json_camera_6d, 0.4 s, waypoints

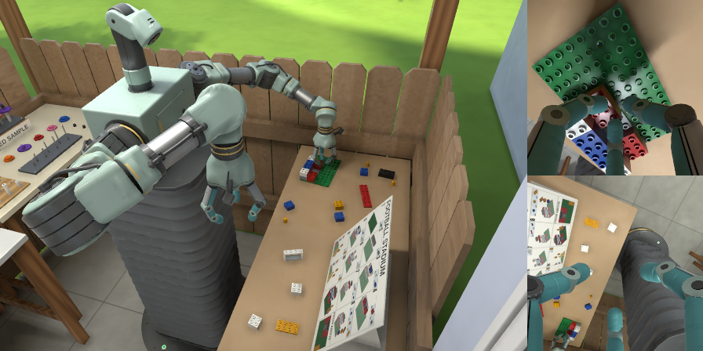R -58 71 755, 4 77 64, -89 -26 37, 60, tips 0 -38 146, 33 19 147, -33 19 146. L 257 -65 1568, 5 77 64, 89 26 -38, 21, tips 0 18 147, 15 -9 147, -16 -10 147. Base. Camera 1014, -5 -77 -64
{"right": {"position": [-0.058, 0.071, 0.755], "rotation": [-0.451, 0.586, -0.673, -0.891, -0.259, 0.372], "gripper": 0.060, "thumb": [0.000, -0.038, 0.146], "index": [0.033, 0.019, 0.147], "middle": [-0.033, 0.019, 0.146]}, "left": {"position": [0.257, -0.065, 1.568], "rotation": [0.454, -0.586, 0.671, 0.890, 0.256, -0.379], "gripper": 0.021, "thumb": [0.000, 0.018, 0.147], "index": [0.015, -0.009, 0.147], "middle": [-0.016, -0.010, 0.147]}, "base": [0.000, 0.000, 0.000]}

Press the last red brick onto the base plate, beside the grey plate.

{"right": {"position": [-0.058, 0.071, 0.755], "rotation": [-0.451, 0.587, -0.673, -0.891, -0.259, 0.372], "gripper": 0.060, "thumb": [0.000, -0.037, 0.146], "index": [0.034, 0.018, 0.147], "middle": [-0.033, 0.019, 0.146]}, "left": {"position": [0.253, -0.065, 1.568], "rotation": [0.454, -0.586, 0.671, 0.890, 0.255, -0.379], "gripper": 0.006, "thumb": [0.000, 0.012, 0.147], "index": [0.009, -0.006, 0.147], "middle": [-0.010, -0.006, 0.146]}, "base": [0.000, 0.000, 0.000]}
